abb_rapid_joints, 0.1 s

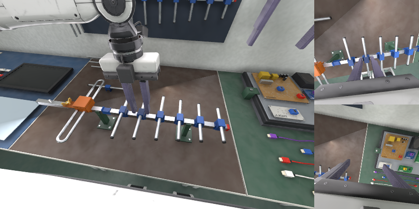R joints 120 32 -100 57 -72 109 -154, 550 -285 273, 0 0 -100, 0 -100 0, 128. L joints 108 35 -94 111 115 -88 74, 359 92 129, -14 -9 -99, -2 -100 9, 32. Torso joints 271. Base. Head 8 52. Camera 145 10 434, 61 9 -78, 14 -99 0
T_ROB_R: MoveAbsJ [119.8,32.4,-99.7,57.4,-72.1,108.9,-154.1], vmax, fine, tool0;
T_ROB_R: g_MoveTo 128.0;
T_ROB_L: MoveAbsJ [107.5,34.6,-93.8,110.9,114.8,-87.9,74.4], vmax, fine, tool0;
T_ROB_L: g_MoveTo 31.8;
Set_torso [271.2];
Set_base [0.0,0.0,0.0];
Set_head [7.9,51.7];

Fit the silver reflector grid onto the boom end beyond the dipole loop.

T_ROB_L: MoveAbsJ [109.0,34.3,-92.4,109.6,116.7,-89.9,74.2], vmax, fine, tool0;
Set_base [0.1,-0.1,0.0];
